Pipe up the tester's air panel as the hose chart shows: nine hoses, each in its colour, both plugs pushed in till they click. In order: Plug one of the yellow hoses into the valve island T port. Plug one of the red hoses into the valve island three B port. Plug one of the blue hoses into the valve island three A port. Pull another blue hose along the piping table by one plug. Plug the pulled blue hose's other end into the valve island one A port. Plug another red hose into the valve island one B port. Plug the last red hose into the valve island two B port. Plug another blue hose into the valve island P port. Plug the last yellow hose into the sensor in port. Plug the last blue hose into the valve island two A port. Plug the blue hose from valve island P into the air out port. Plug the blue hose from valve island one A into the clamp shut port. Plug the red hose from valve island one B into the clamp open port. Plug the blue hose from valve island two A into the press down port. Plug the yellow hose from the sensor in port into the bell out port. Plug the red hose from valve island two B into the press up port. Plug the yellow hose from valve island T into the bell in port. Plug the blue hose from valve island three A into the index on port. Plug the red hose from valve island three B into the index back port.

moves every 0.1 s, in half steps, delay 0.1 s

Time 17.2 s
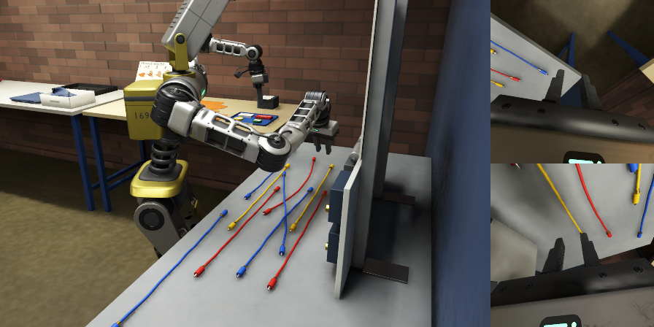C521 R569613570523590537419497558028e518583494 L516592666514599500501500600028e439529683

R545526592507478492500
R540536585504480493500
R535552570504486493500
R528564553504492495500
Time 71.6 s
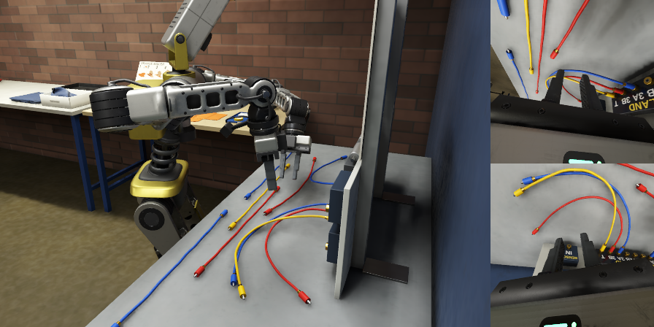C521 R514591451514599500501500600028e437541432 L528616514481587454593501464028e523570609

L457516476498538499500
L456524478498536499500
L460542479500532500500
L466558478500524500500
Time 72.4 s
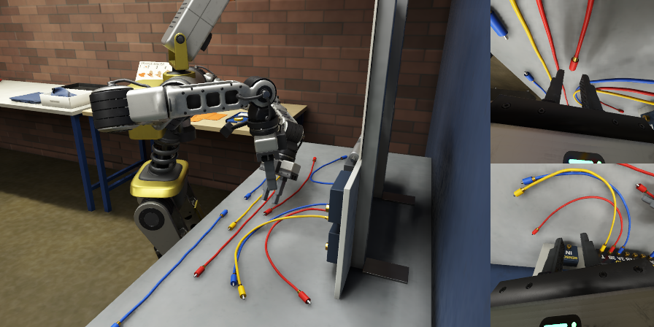C521 R514591451514599500501500600028e437541432 L515632506468587462577500436028e519580598

hold
hold
L498512499e501496498
L498522496500498500500e498502499
L498526496
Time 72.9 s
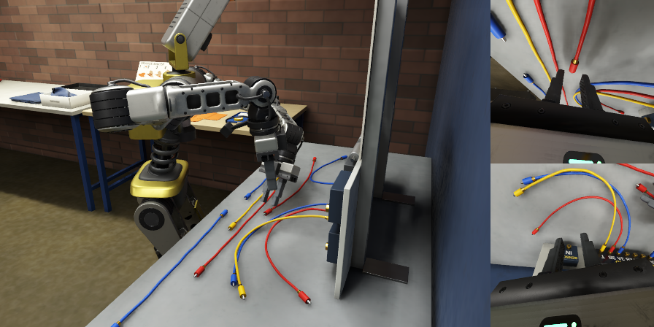C521 R514591451514599500501500600028e437541432 L515633506468587462577500436028e519580597

L498526499500498500500
L498520499
L500514500
L500508500
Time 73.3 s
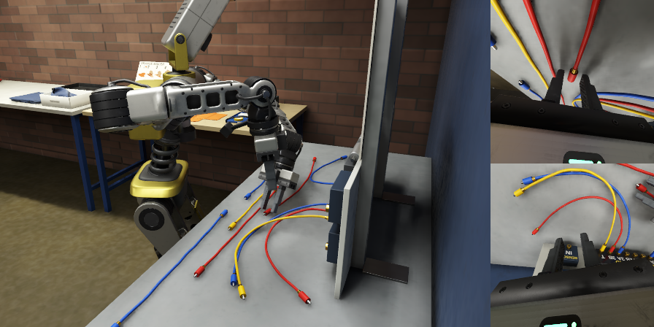C521 R514591451514599500501500600028e437541432 L515638505468587461578500437028e518583597

L500506500
hold
hold
L500502500500500500472
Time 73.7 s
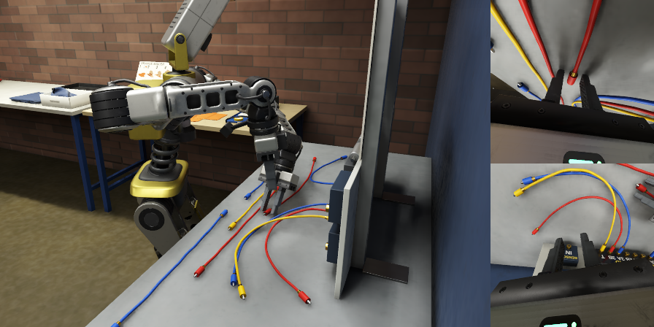C521 R514591451514599500501500600028e437541432 L515639505469587461578500437028e517583597

hold
hold
hold
L502488501500496500500
L504464501500492500500
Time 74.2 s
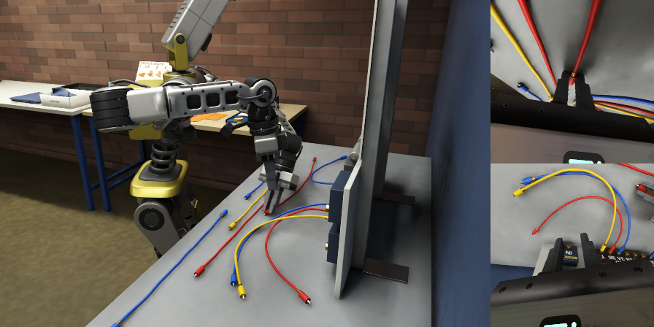C521 R514591451514599500501500600028e437541432 L515639505469587461578500437012e517583597

L511450502500484500500
L517452504500472500500
L522460506500464500500
L522466506500462500500
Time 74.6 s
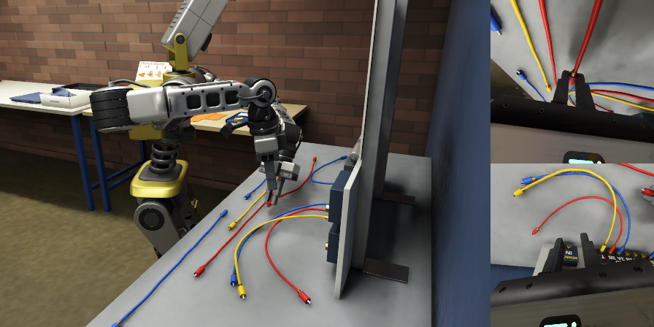C521 R514591451514599500501500600028e437541432 L518629506476587456587500451012e520578602

L523472507500462500500
L523474507500462500500e509476523
L526476509500462500500e509474521
L526478509500462500500
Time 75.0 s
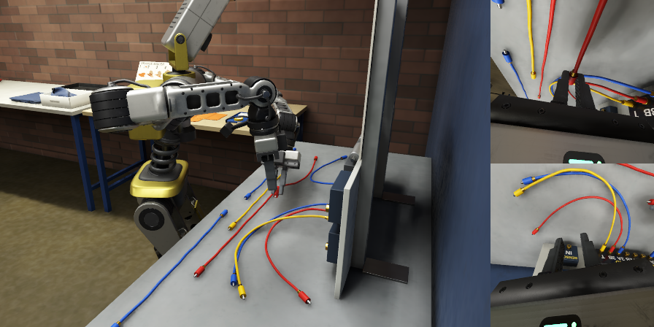C521 R514591451514599500501500600028e437541432 L523623507489587451597500477012e522573607

L528482511500462500500
L531484511500462500500
L534488513500460500500
L532490515500460500500
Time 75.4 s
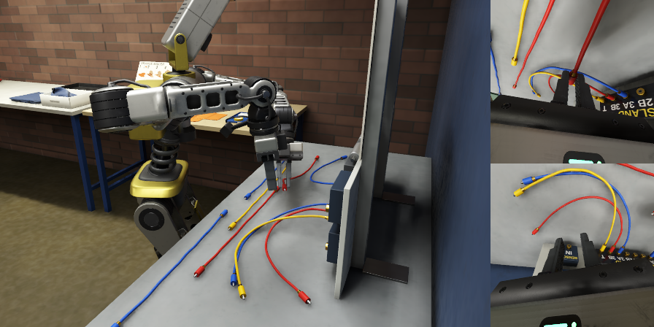C521 R514591451514599500501500600028e437541432 L528620509501587450600500502012e523570609

L532492515500462500500
L534492513500462500500
L537494516500462500500
L535496517500462500500e502488501
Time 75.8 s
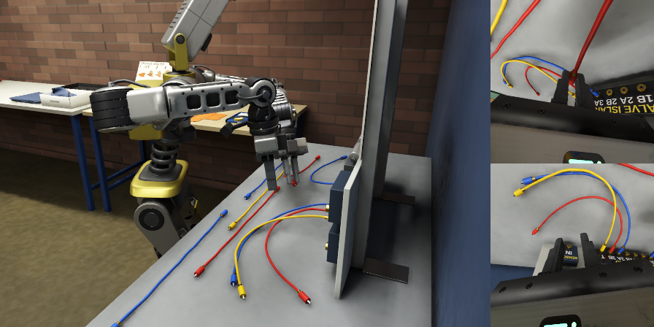C521 R514591451514599500501500600028e437541432 L536618513517587453594500533012e523568611

L535498517500462500500
L537498519500460500500
L537498519500460500500
L535498517500462500500
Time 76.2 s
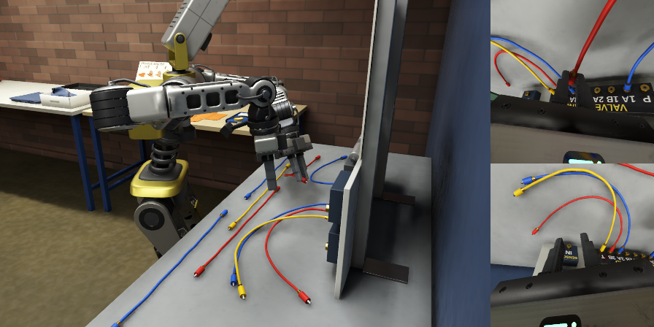C521 R514591451514599500501500600028e437540432 L544617517529586459581500559012e524567611

L535500517500462500500
L537502519500462500500
L541504517501462498500
L544508514501462498500
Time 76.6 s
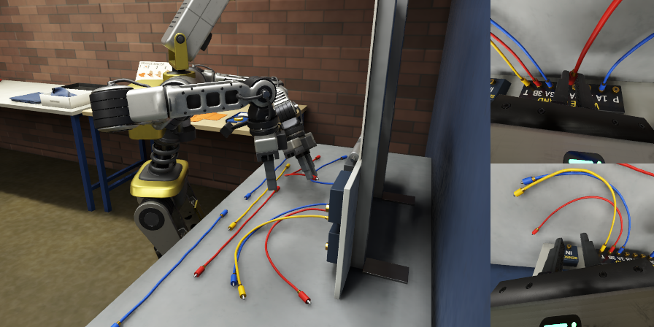C521 R514591451514599500501500600028e437540432 L551617520539586468564500577012e523567610

L546518508500468500500e498500475
L550530501500476500500
L549536492500486500500
L539538489500494500500
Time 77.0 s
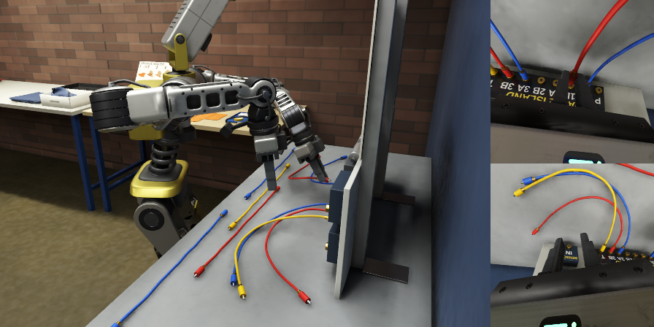C521 R514591451514599500501500600028e437541432 L561621522545587478544500590012e523568604

L525526490
L510512495
hold
hold
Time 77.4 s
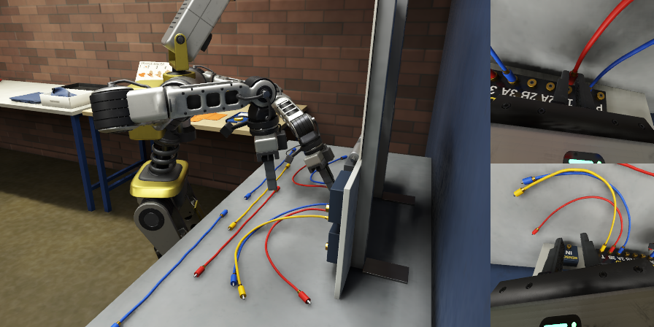C521 R514591451514599500501500600028e437541432 L567627520546587479541500591012e522571600

L500500500
L505500497
L515502495
L522502493500500503500
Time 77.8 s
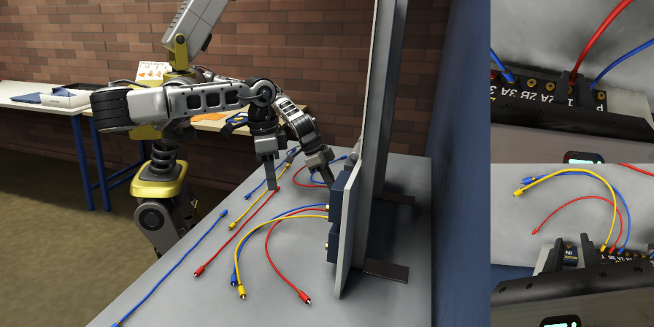C521 R514591451514599500501500600028e437541432 L568627519546587479542500591012e521571600

L525502493
L521500491
L517500493
L514498493
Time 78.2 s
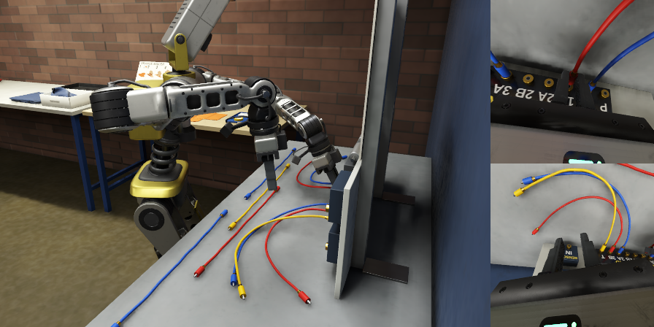C521 R514591451514599500501500600028e437541432 L572627518545587480541500591012e520571596

L515500492
L517500493
L521502491500500497500
L525502490498500496500
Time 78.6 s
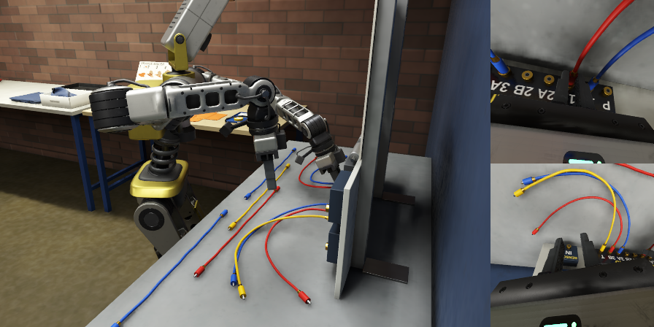C521 R514591452514599500501500600028e437541432 L575627517544588480541500591012e519571592

L529502488497500495500
L525502490497500495500
L523500491
L518500492
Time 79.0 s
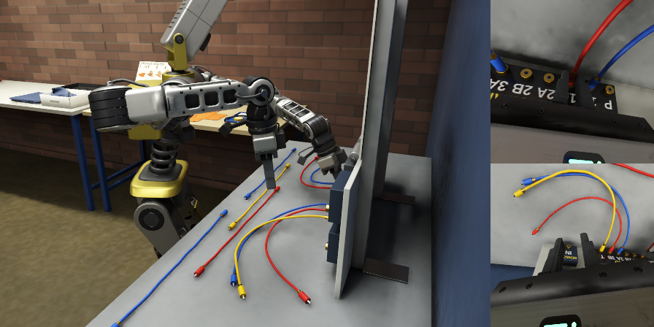C521 R513591452515599500501500600028e437541432 L576627516544587480541500591012e518571590

L508500497497500497500
L503502500498502499500
L500502500
L497502500500500500500
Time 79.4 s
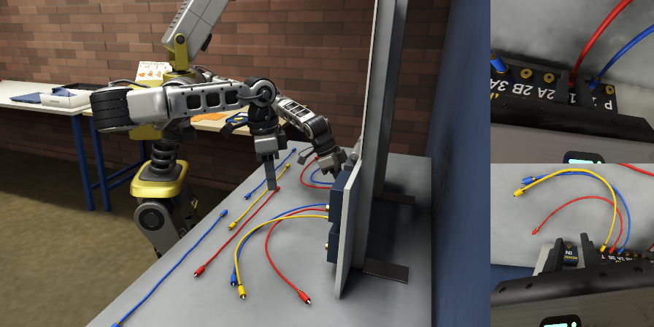C521 R514591451514599500501500600028e437541432 L576627516545587480542500591012e519571592

hold
hold
hold
L497502500500500500516
hold
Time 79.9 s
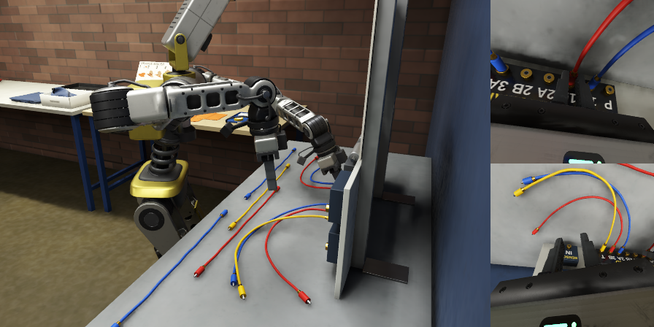C521 R514591451514599500501500600028e437541432 L576627516545587480541500591013e519571592

hold
L502498501
R504504514501496498500 L495486503
R511510536503486497500 L481464510e512476523
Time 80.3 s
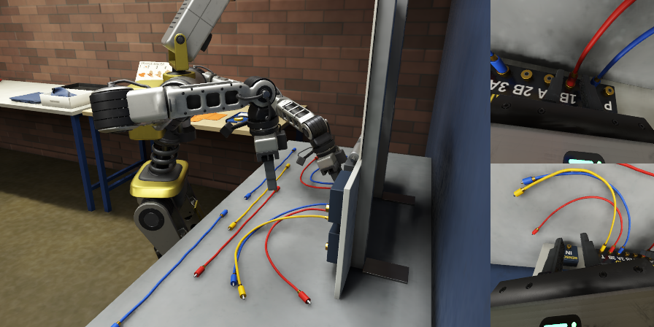C521 R514592452515599500500500600028e437541432 L575626516545587480541500591028e520571593

R516518561504478493500 L462448520500498503500e516466543
R521524579505470491500 L438444531502496504500
R525526590506466490500 L425450547502494507500
R525526596506466490500 L430458566502492507500
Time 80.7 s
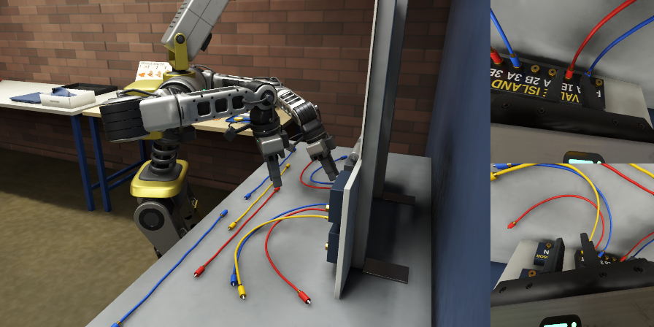C521 R518596465519598506482497598028e442545431 L565616521544588481540500592028e522566600

R525528596508466488500 L444470583501492508500
R525528596508464488500 L454478595502492510500e503482588
R523526596506464490500 L462484602502492510500
R520526596506466490500e572574517 L468486604503492508500
